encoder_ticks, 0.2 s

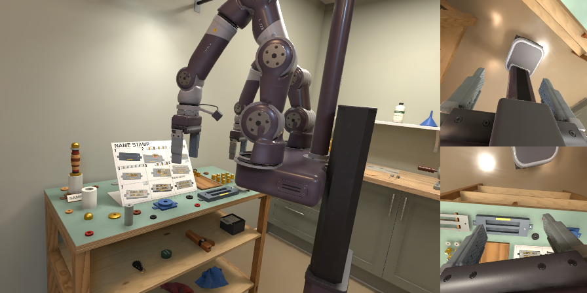R joints 10 14 21 126 0 20 -10, 337 -238 1118, 0 0 -100, 0 100 0, 94. L joints 11 -6 17 137 0 32 1, 275 232 1192, -1 0 -100, 20 -98 0, 94. Torso joints 898. Base. Camera -185 805 1363, 50 -84 -18, -85 -53 10
2163,2209,2284,3477,2047,2271,1934,94,2175,1981,2243,3607,2044,2416,2054,94,898,0,0,2048

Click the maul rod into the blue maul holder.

2163,2209,2284,3477,2047,2271,1935,94,2175,1981,2243,3607,2044,2416,2054,94,898,0,0,2049
